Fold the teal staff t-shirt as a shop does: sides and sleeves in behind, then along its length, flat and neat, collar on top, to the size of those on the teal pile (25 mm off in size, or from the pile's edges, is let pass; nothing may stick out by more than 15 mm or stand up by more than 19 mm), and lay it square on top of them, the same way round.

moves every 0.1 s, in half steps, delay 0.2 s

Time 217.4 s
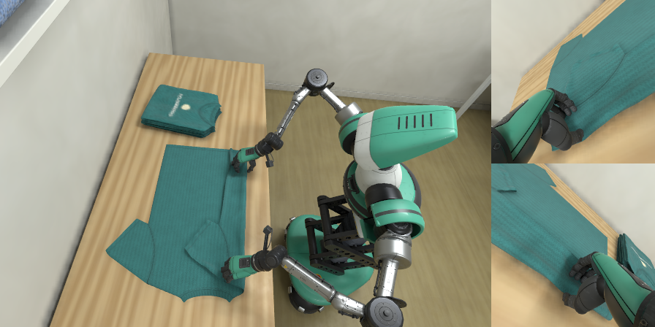C552 R525778458497600500400497500035t515521624i521570625m504571624r487571622l472574609e595701525 L522780343498600500600502500038t515478624i521425625m504426625r487427622l472424609e617721295

Rm499502501 Lt501484499i500505500m500503500
R500500500 L500500500t502474496i500511499m500506500l500502500
R500496500m499501501 L500496500t502471492i499514498m500508499
R499490501i500501500m500500501 L497488500t501482495m500507499r500503500l500503500
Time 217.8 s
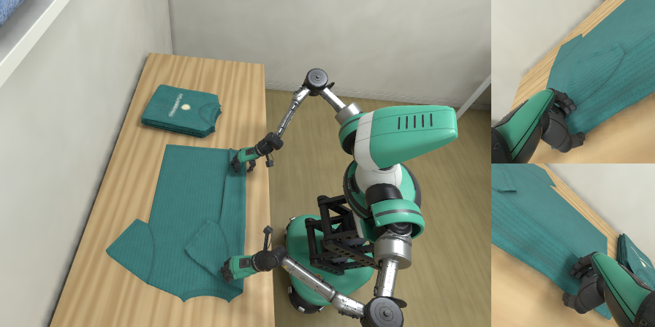C552 R525778458497600500400497500036t515522624i521573626m504574625r487572622l473574609e595701525 L522780343498600500600502500042t515480624i521423625m504424625r488427622l473425609e617721295

R496480502 L496478502501502499500t500496499i500505499m500505499r500506500l500506500
R496472502i500499499m500498500 L493470502500504500500t499506503i500501500m500503500r500506500l500506500
R496470504i500498500 L492468503500504500500t499508504i500500501r500505500l500505500
R490470510i500498500m500498499 L482468505500508500500t499508503i500498501m500500501
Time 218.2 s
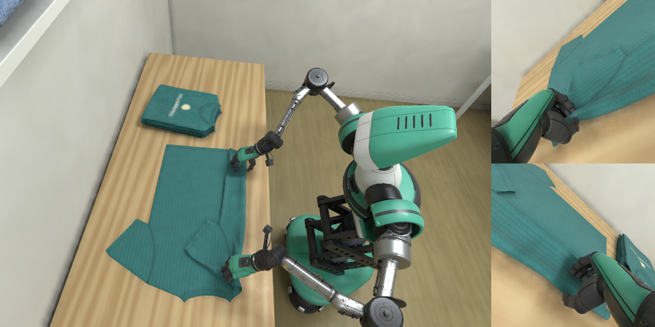C552 R524776458498600500400498500037t515522624i521575626m504574626r487572622l473574609e596700525 L521778343498600500600502500008t517456619i520435624m504432624r488430622l473428609e617720295

R483472517 L468468508500512500500t499506502m500500501r500503500l500502500
R479474524 L452470512500516500500t499516502i501493501m500494501r500492500l500492500
R475476532 L442472517501520501500t499516502i500492501m500493501r500491500l500490500
R472480535 L438474518500524503500t500512501r500491500
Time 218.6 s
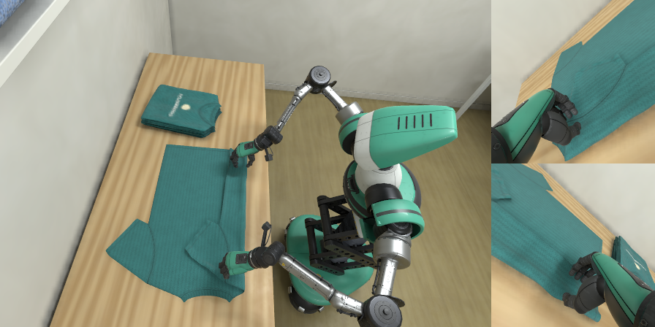C552 R522770460498600500400498500035t515522624i521573626m504572625r487572622l473574609e598697526 L517771344498600500600502494017t516465623i521434625m504433625r488435622l472433609e615719296

R471484533e506506508 L438482518500522503500i500497500m500497500e453492529
R472492532e504508507 L440490517500520500500
R475498532e503508506 L441496515500520500500
R477500530 L444500515501518501500
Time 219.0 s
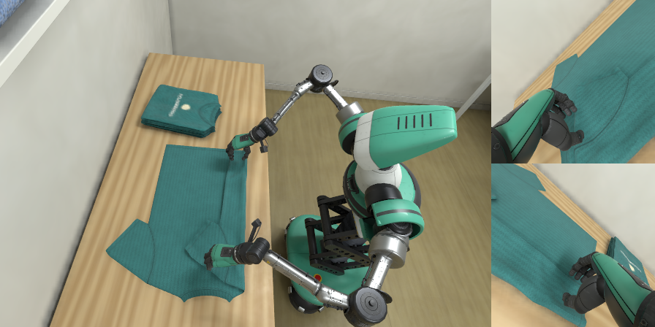C552 R517765467498600500400498500035t515522624i521572626m504572625r487572622l473574609e600697527 L505767347498600501598502479039t515480624i521426625m504426626r488426622l472424609e605718301

R477500530 L444502515500518503500
R475500532 L444500515499518501500
R474500533 L442500517500518500500
R472500532 L442502517500516500500
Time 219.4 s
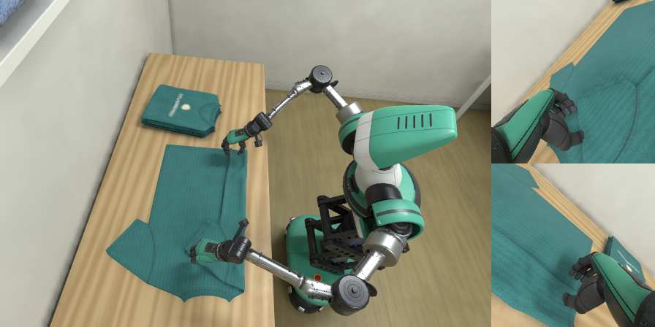C552 R512765472498600500400498500035t515522624i521572626m504572625r487572622l473574609e600699528 L494766350498600501594502467040t515480624i521426625m504426625r488426622l472424609e594719310

R475500529 L444502515499514501500
R478500526 L451500514499514501500
R482500522 L459502511500512500500
R488502516 L470502508
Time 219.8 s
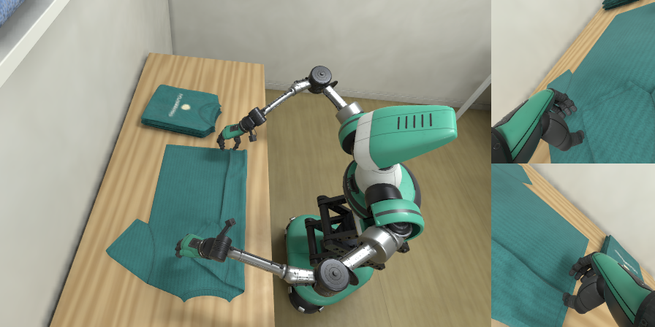C552 R506765480499600500400499500035t515522624i521572626m504572625r487572622l473574609e600699528 L481766354499600501589502454040t515480624i521426625m504426625r488426622l472424609e584720322

R493502510 L482502505499504501500
L492500500
hold
R500498500
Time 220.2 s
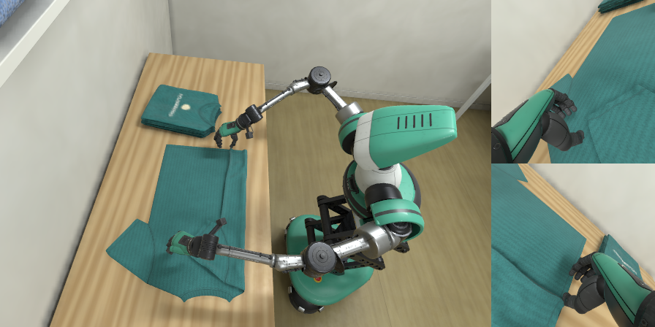C552 R503766483498600500400498500035t515522624i521572626m504572625r487572622l473574609e599700528 L474767356499600501586501449040t515480624i521426625m504426625r488426622l472424609e577721334

hold
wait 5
R501500499
B502500500
B506500500
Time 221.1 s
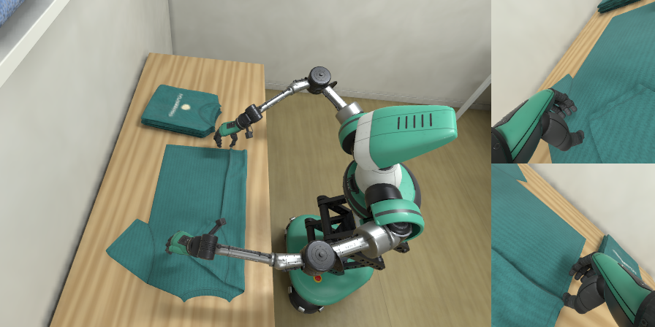C552 R503766484498600500400498500035t515522624i521572626m504572625r487572622l473574609e599700528 L474767356499600501586502448040t515480624i521426625m504426625r488426622l472424609e577721335

B511500500
B516500500
B520500500
R497500500 B523500500
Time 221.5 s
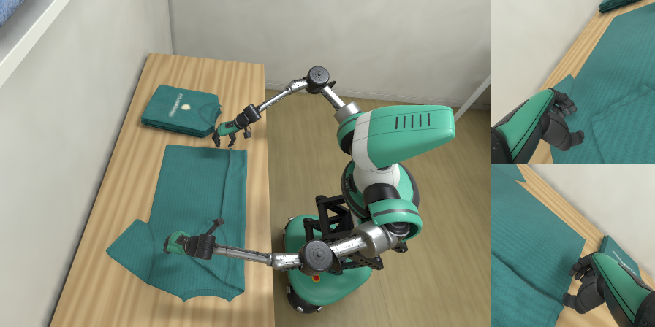C552 R501765483498600500400498500035t515522624i521572626m504572625r487572622l473574609e597700528 L471767356498600501586502449040t515480624i521426625m504426625r488426622l472424609e575721335

B526500500
B530500500
B533500500
B535500500
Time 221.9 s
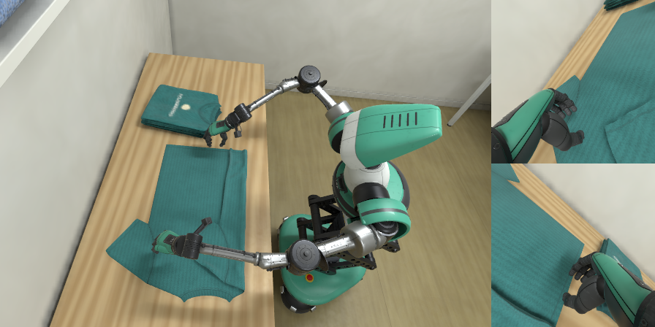C552 R490765483498600500400498500035t515522624i521572626m504572625r487572622l473574609e588700528 L461767356498600501586502449040t515480624i521426625m504426625r488426622l472424609e566721335

B536500501
B537500501
B537500500
B537500500
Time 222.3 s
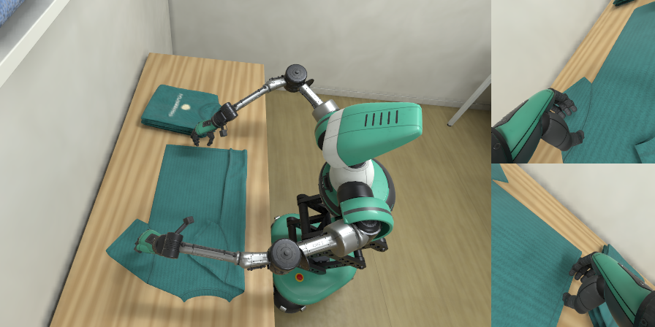C552 R477766483498600500400498500035t515522624i521572626m504572625r487572622l473574609e573700528 L448767355499600501586502449040t515480624i521426625m504426625r488426622l472424609e551721335

B537500500
B536500500
B534500500
B531500500
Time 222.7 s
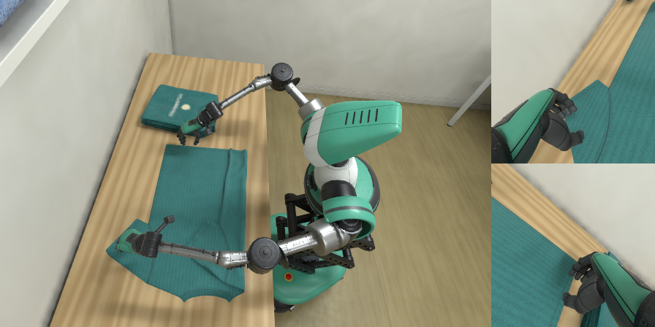C552 R460766483498600500400498500035t515522624i521572626m504572625r487572622l473574609e558700528 L431767355499600501586502449040t515480624i521426625m504426625r488426622l472424609e536721335

B528500500
B525500500
B522500500
B518500500
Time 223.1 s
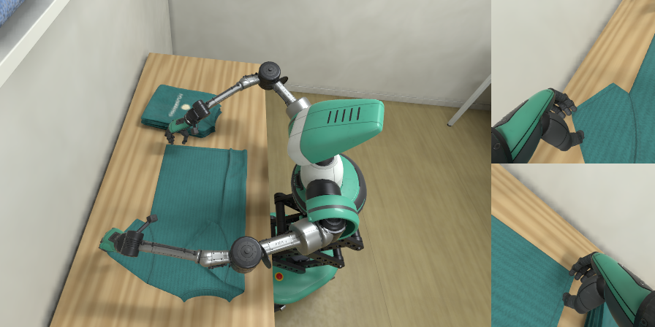C552 R447766483498600500400498500035t515522624i521572626m504572625r487572622l473574609e545700528 L418767355499600501586501449040t515480624i521426625m504426625r488426622l472424609e523721335

B513500500
B509500500
hold
hold
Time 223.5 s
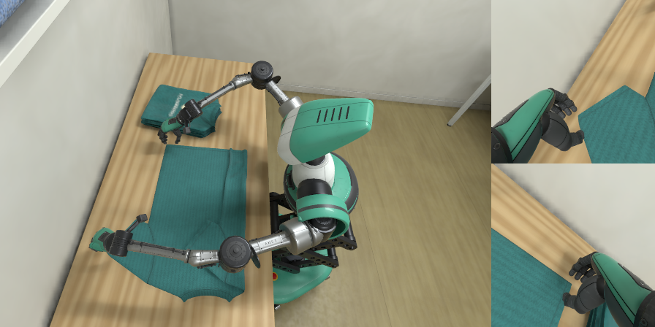C552 R440766483499600500400499500035t515522624i521572626m504572625r487572622l473574609e537700528 L411767355499600501586501449040t515480624i521426625m504426625r488426622l472424609e515721335

hold
hold
hold
R499504501 L500504500
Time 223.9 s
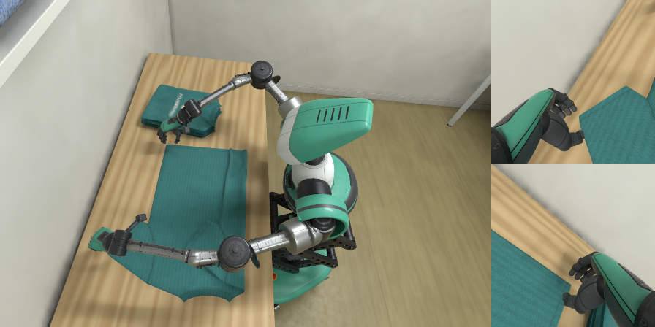C552 R440765483498600500400498500035t515522624i521572626m504572625r487572622l473574609e536700528 L411767355498600501586502449040t515480624i521426625m504426625r488426622l472424609e514721335

R500508503 L500510500
R503516506 L500518500
R503524508 L500526500
R502528510 L500528500
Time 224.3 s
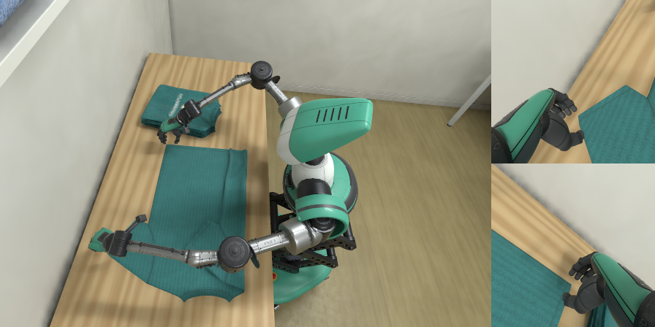C552 R440767483498600500400498500035t515522624i521572626m504572625r487572622l473574609e536700528 L411768355499600501586501449040t515480624i521426625m504426625r488426622l472424609e514721335

R500526508501500499500 L500528500
R502524504 L501526501
R501522501 L501524501
R501522501e494496494 L501522499
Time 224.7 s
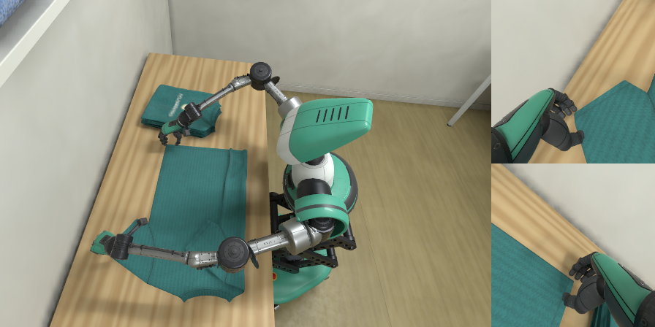C552 R440772485499600500400499500035t515522624i521572626m504572625r487572622l473574609e536702528 L411774355499600501586501449040t515480624i521426625m504426625r488426622l472424609e514724335

R500520503e493492493 L501522499
R500518503e494496494 L500518500
R500518500 L500518500
R500512500 L500512500
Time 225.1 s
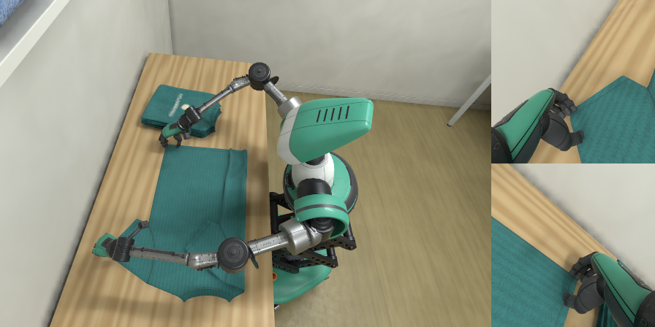C552 R440777486499600500400499500035t515522624i521572626m504572625r487572622l473574609e535701527 L411779355499600501586502449040t515480624i521426625m504426625r488426622l472424609e514726336

R501510501 L500508500
R501510501499500499500
Rt501500501i500499500
hold
